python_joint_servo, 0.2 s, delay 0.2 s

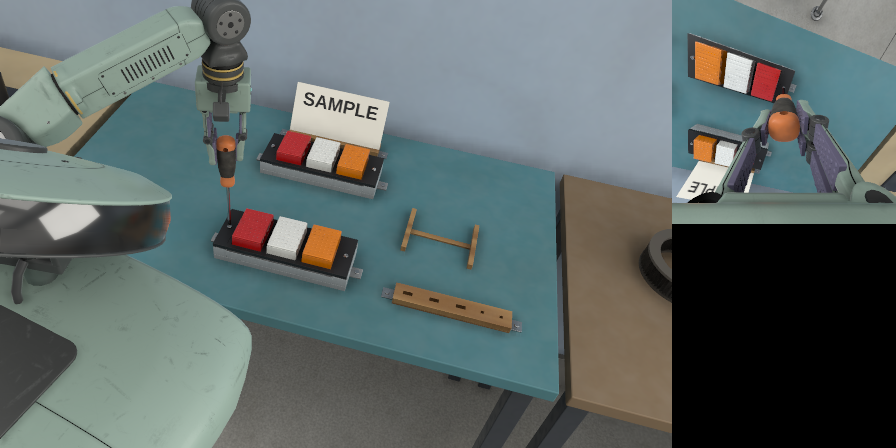R joints -74 116 65 97 59 109 116, 639 131 228, 0 0 -100, -49 87 0, 31. Torso joints 609. Base. Camera -64 -344 894, 67 25 -70, 43 -90 10
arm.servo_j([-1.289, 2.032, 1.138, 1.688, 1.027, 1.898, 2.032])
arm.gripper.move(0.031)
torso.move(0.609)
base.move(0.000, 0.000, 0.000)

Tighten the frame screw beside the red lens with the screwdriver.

arm.servo_j([-1.307, 2.037, 1.134, 1.702, 1.023, 1.890, 1.056])
arm.gripper.move(0.000)
